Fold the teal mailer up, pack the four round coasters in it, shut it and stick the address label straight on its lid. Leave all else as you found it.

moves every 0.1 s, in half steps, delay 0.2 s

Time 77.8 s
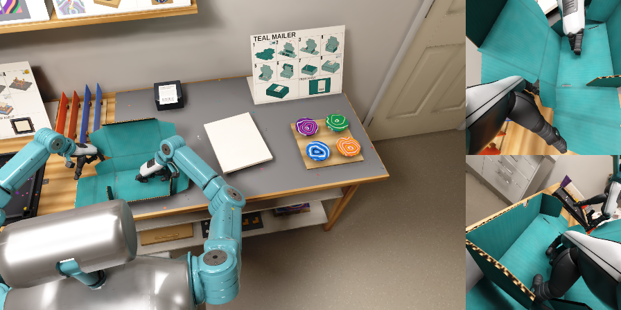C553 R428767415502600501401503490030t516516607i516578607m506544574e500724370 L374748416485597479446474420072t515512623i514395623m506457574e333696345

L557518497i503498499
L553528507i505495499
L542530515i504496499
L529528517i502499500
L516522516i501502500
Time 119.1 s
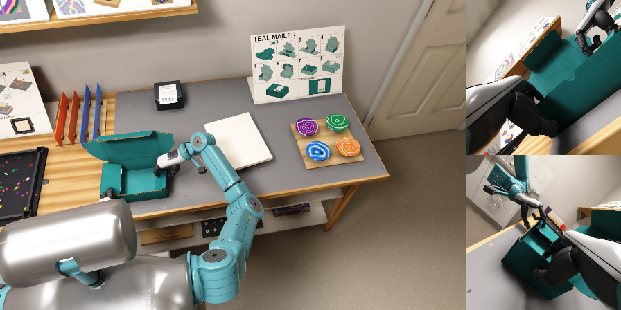C553 R440753414470595496406470485009t515531623i515568625m507543570e514727365 L397754391483562577514579440029t516483624i516422625m506456572e338740316

R501504502i502490498
hold
Li502527494
Rt500503499
hold
Li502526494
hold
Ri501489497
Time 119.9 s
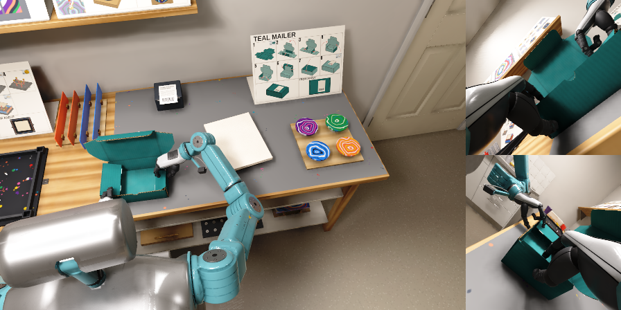C553 R440753414470595496406470485009t515531623i516568625m507543570e514727365 L397754391483562577514579440029t516483624i516422626m506456572e338740316

Rt500505499i501487497
Rt500506499i501486497
R501506502501500497500t501507498i502486496
R501506502501500494500t501509498i502486496m500500499
R498504501501500494500t500509498i502486496
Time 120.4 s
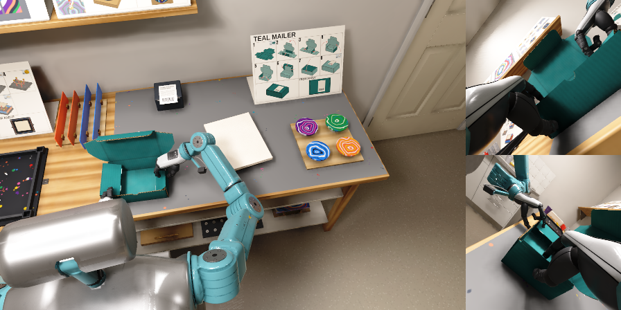C553 R440753414471596496406471485005t515534623i515564625m507543569e514727365 L397754391483562577513579440029t516483624i515422625m506456572e338740316

R500506500499500496500t500509498i502485495
R501506502499500496500t500510497i502484495
Rt501512496i503482494m500501499
Rt501512496 Li502526494
Rt501513496i503480493
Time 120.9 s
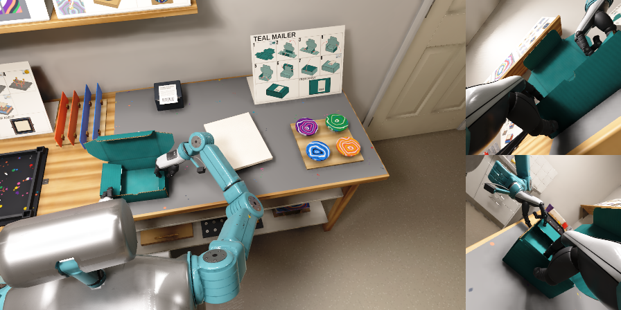C553 R440753414474597496405474485003t515535623i515563625m507543568e514726365 L397754391483562577513579440029t516483624i515422625m506456572e338740316

hold
Rt501515495i503479492m500500499
Rt501516494i504478491
hold
Rt502518493i505476490m500500499
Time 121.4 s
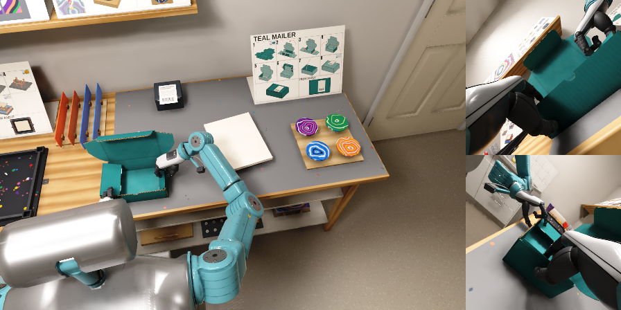C553 R440753414474597496405474485003t515535623i515563625m507544567e514726365 L397754391483562577513579440029t516483624i515422625m506456572e338740316

hold
R502510499t501519493i501475489m500500499
R503518498t499521491i491476488m500500498
R503524501501498497500t499519493i494477490m500501498
R501528504500500493500t505515495i503480492m500501498
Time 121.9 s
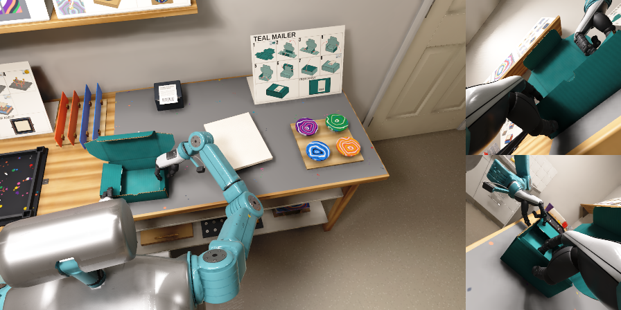C553 R441753414474596496405474485002t515536623i519562625m507544566e514726365 L397754391483562577513579440029t516483624i515422625m506456572e338740316

R499534503501500487500t505512496i502481493
R499538503501500484500t503514495i502483494m500500499
R499540503501500484500t502513496i502484495
R499544503500500483500t502512496i501485495
R501544502499500484500i502486495
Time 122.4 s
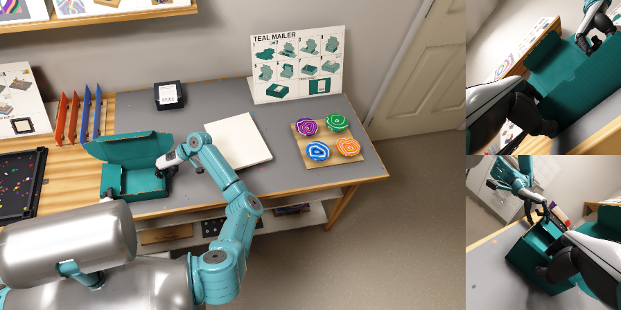C553 R441755414481598498403481484000t515538622i517560624m507546562e513725366 L397754390483562577513579440029t516483624i515422625m506456572e338740316

Rt502512496i502488496
Li503526494
R504542502
hold
hold
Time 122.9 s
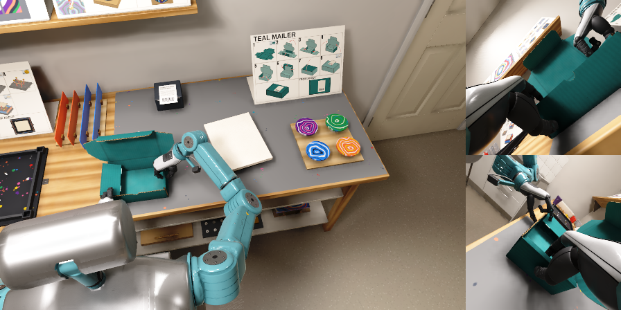C553 R440755414486599500402486484000t515537622i516558623m507546561e512724367 L397754390483562577513579440029t516483624i515422625m506456572e338740316

hold
Li503525494
hold
R504540502t502520492i503483492
R504534502t504529486i505474486
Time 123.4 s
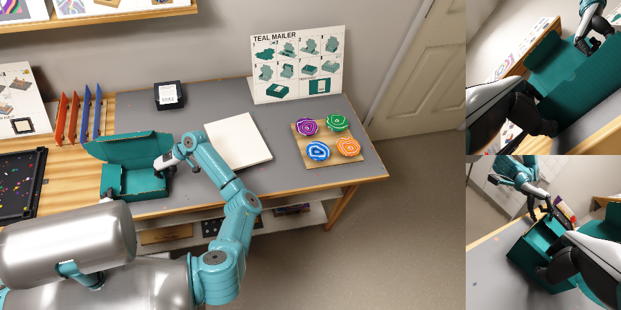C553 R440755414486599500402487484000t515537622i516557623m507546561e512724367 L397754390483562577513579440029t516483624i516422625m506456572e338740316

R504530502495502496500t504530485
R504528502497502495500t504531485i505473486 Li501525494
R502526503497500495500i505474486
R501528502
R501530502
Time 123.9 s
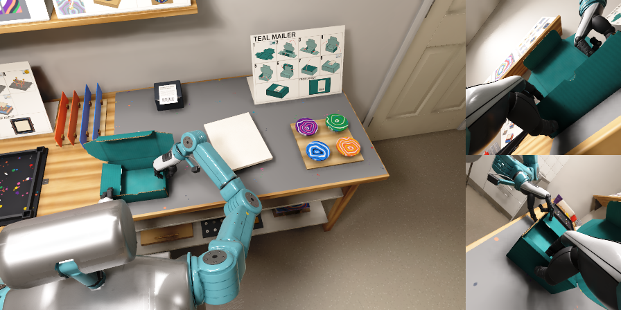C553 R441755414488599500402488484000t515538622i517555623m507546561e512724367 L397754390483562577514579440029t516483624i516422625m506456572e338740316

R503534501
R504536502 Li502524495
R504538502
R501540502
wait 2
R501542502495502493500t504528486i505476487
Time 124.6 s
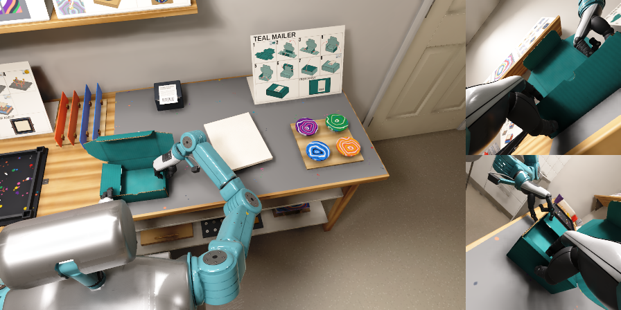C553 R441755414488599501402488484000t515538622i517555623m507546561e512724367 L397754390483562577513579440029t516483624i515422625m506456572e338740316

R501544502495502489500t503523490i503481491
R501546502496500488500t503519492i503484493
R501548502496500488500t502517494i502487495
R503548501495500489500t501515495i500488495
R503548501493500490500t501514496i500490496
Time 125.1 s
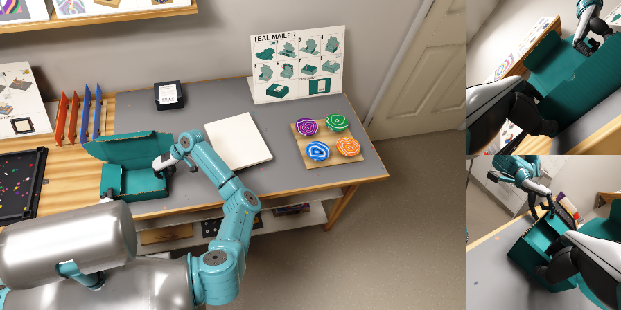C553 R440756414494600502401494484000t516538622i518555623m507546560e511723368 L397754390483562577513579440029t516483624i515422625m506456572e338740316

Rt501513495
Rt501513495i501492497
hold
Rt501513496i501493497
Rt501512496
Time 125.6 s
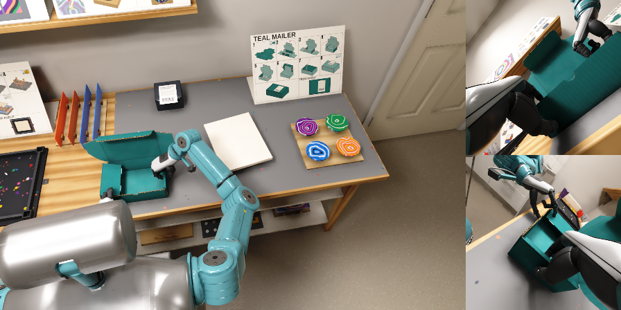C553 R440756414497600501401497484000t515536623i517555623m507545559e510723369 L397754390483562577513579440029t516483624i515422625m506456572e338740316

hold
hold
Li503524495
hold
hold
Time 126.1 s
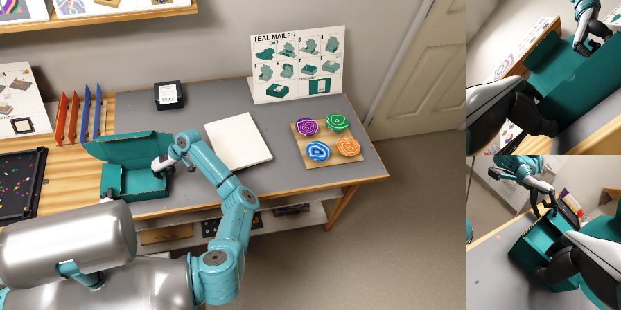C553 R440756414497600501401497484000t515536623i517555623m507545559e510723369 L397754390483562577513579440029t516483624i515422625m506456572e338740316

hold
Li501524495
R504538502 L497512502480502499500t500506500i501518496m500500501
R506536501 L493490505454510500500t500508500i501515497m500500502e475470520
R506532501 L492478506431518506500i501514498e467448540
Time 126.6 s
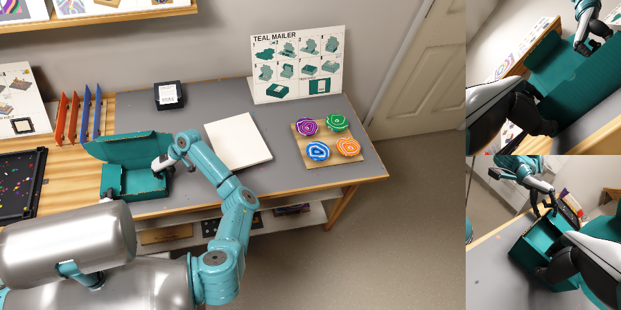C553 R440756414497600501401497484000t515536623i517555623m507545559e510723369 L397754390484564575513576437030t516484624i516422625m506456572e338740316

R506530501 L494478502423524515500i500510499e474438554
R504528502 L491484497425534525500i499505499m500500501
L484488499433552529500i499501500
L477492501448568526500i499499500
L470496506463580513500i500497500
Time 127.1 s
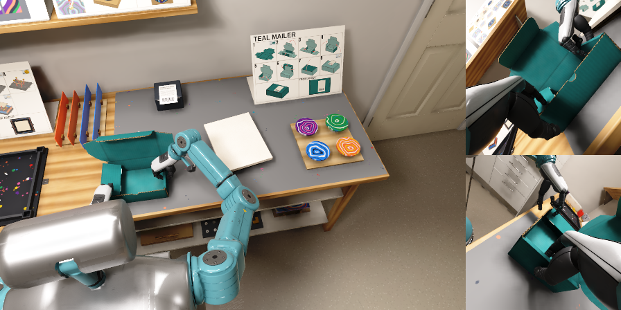C553 R440756414497600501401497484000t515536623i517555623m507545559e510723369 L395749389484593534488532406034t515490624i516427625m506456574e330724328

Ri501493498 L469502512476584500500i500496500
L471506515485578486500i500496500
L474508518490570478500i500497501
L477510523491564472500i500497501
L481512525491560470500i500497501
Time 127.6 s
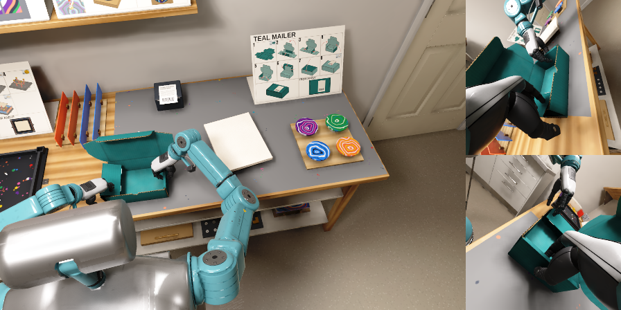C553 R440756414497600501401497484000t515536623i516555623m507545559e510723369 L389748390500598518423512437038t515491624i515419625m506456574e315708320

L487512526494554470500i500497500
L493508517496536481500
Li500498500
L499506503499502498500
L499506503i500499500
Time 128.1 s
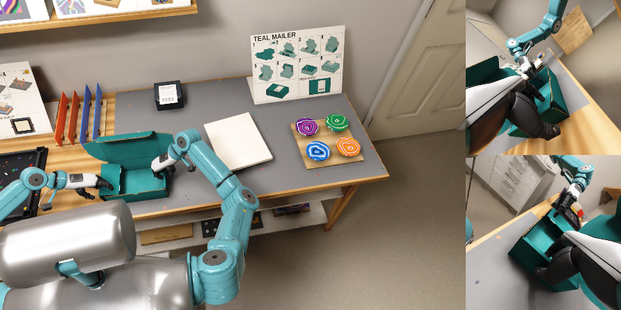C553 R440756414497600501401497484000t515536623i516555623m507545559e510723369 L387749393524597509409526468040t516491624i515415626m506456574e318710323

hold
L502500506501500497500t499494500i500504500
L504494509503500491500t499489500i500510500
L507490510504500488500t500489500i501511500
L507490507503500491500t500490500i500511500
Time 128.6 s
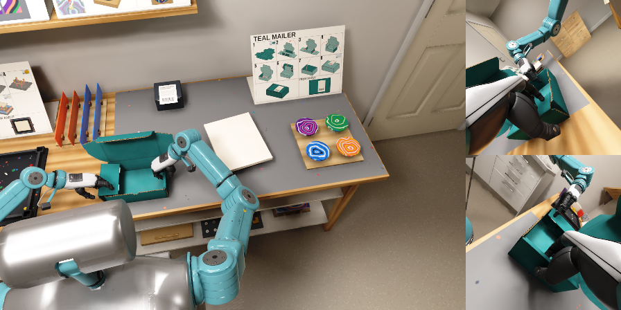C553 R440756414497600501401497484000t515536623i516555623m507545559e510722369 L388749394528596510410530469034t515486624i515418626m506456574e318711322

L509494506503500493500t501493499i501508499m500500499
L512496506501500494500t502480495i502520495m500500497
L512500506499500496500t503468489i504531488
L512502506499500496500m500500497
L511506505501500497500t502482494i503515495m500500497
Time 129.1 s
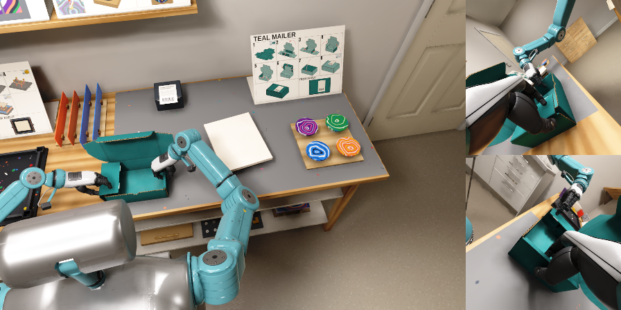C553 R440756414497600501401497484000t515536623i516555623m507545559e510723369 L390746395534593512412536469009t516471623i516437623m506456572e318712322

L512512504t501490498i500502502m500500497
L515520504499500506500t500496500i499494504m500500497
L517530503494500516500t500501501i498489505m500500497
R502528499 L516536506490500524500t499504502i498489504m500500497
L513540505488500525500
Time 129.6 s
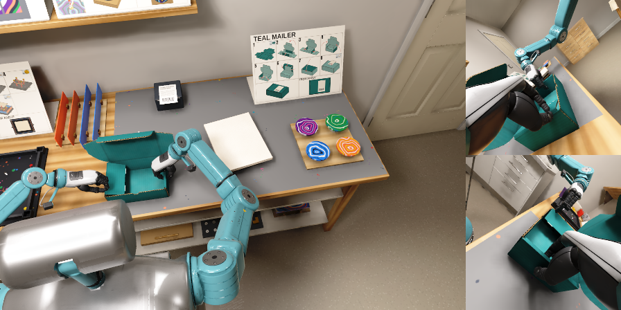C553 R441756414497600501401497484000t515535623i517555623m507545559e510722369 L391747395531594512411533469000t515465622i517444622m506456567e319711324

L509532503491500523500t501501500i500497500m500499499
L507526503492500520500t502500499i500498500m500500501
L504520502493502515500m500500502
L501512502496500508500t501500500i499499501m500501503
Li499499501m500500503
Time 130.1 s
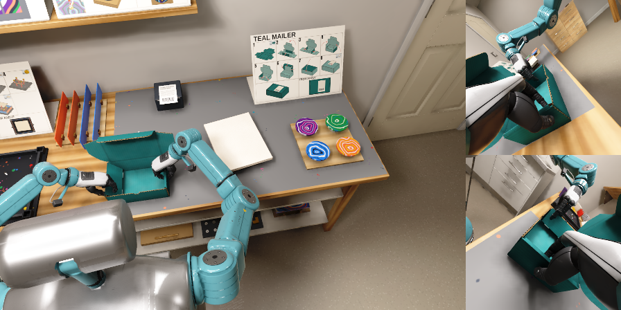C553 R441756414497600501401497484000t515535623i517555623m507545559e510722369 L393753396514599505407515467012t515473624i516435624m507456566e323709330

L499504503t500500501m500500503
Lm500500503
hold
Lt500497499i501504499m500500502
L501506504501500497500t501486496i502514496m499500500
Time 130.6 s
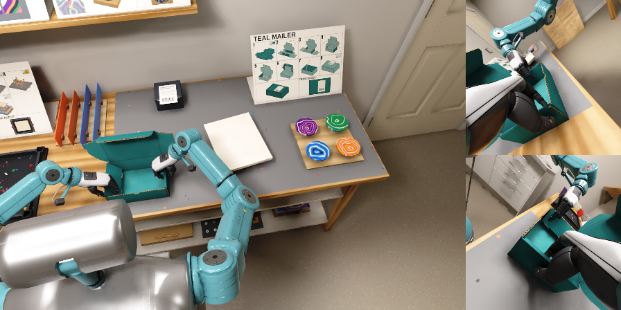C553 R441756414497600501401497484000t515535623i517555623m507545559e510722369 L393753395512599504406512467014t515474625i515433626m507457571e323709330

L501506504503500493500m500500499
L498504504503498491500t501485496i502514496m500500498
L494506502503498491500t501483496m500500498
L493506500503500491500t501482495i501510497m500500498
L491506501503500491500t501481495i501512496
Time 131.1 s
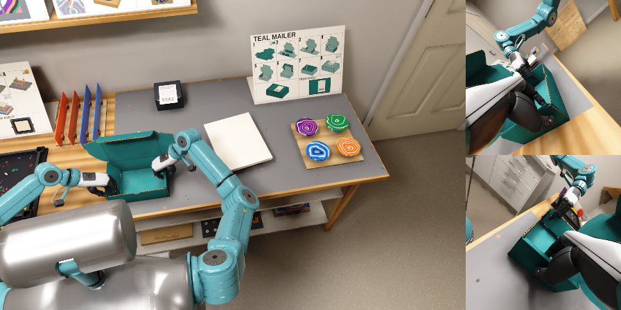C553 R441756414497600501401497484000t515535623i517555623m507545559e510722369 L393754396517598507407518467009t515471624i516440624m506456569e322711329

L492506503502500492500t501482494i502515494m500500499
L492508503501500494500t501481494i503518493
L495508503501500494500i503519493
L495508503501500494500t502481493i504520492m500500499
hold
